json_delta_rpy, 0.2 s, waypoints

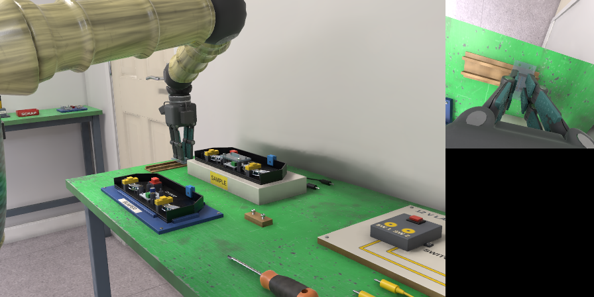R 715 327 37, 0 1 -100, 100 0 0, 17. Camera 107 -867 350, 52 83 -22, 84 -54 -4

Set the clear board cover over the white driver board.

{"arm": {"position": {"x": 0.2, "y": -0.1, "z": -4.2}, "rotation": {"roll": 0.1, "pitch": -0.1, "yaw": 0.0}}}
